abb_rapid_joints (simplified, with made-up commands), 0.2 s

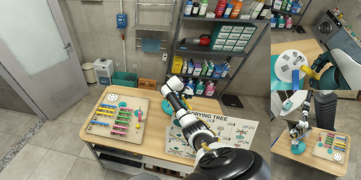R joints 22 36 64 -11 -88 87, 408 -644 173, -2 -11 -99, -19 -98 12, 20, tips 15 29 124, 24 65 126, 6 64 125, -10 40 62, -21 39 56. Torso joints 440. Base. Head -30 42. Camera 64 -48 790, 64 -37 -67, -50 -87 0
MoveAbsJ [22.3,36.0,64.1,-10.8,-87.7,86.7], v10, fine, tool0;
g_MoveTo 20.1;
Set_thumb [14.6,29.4,124.0];
Set_index [23.8,64.6,125.5];
Set_middle [6.2,64.4,125.4];
Set_ring [-10.0,40.1,61.7];
Set_little [-21.4,38.7,56.1];
Set_torso [440.2];
Set_base [0.0,0.0,0.0];
Set_head [-30.0,41.9];

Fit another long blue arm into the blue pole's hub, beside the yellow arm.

MoveAbsJ [22.1,37.4,68.4,-9.4,-91.3,85.1], v100, fine, tool0;
g_MoveTo 20.4;
Set_thumb [14.5,29.6,124.0];
Set_index [23.9,65.1,125.1];
Set_middle [6.2,64.3,125.5];
Set_ring [-10.0,40.2,63.2];
Set_little [-20.7,38.1,57.6];
Set_base [0.0,0.1,0.0];
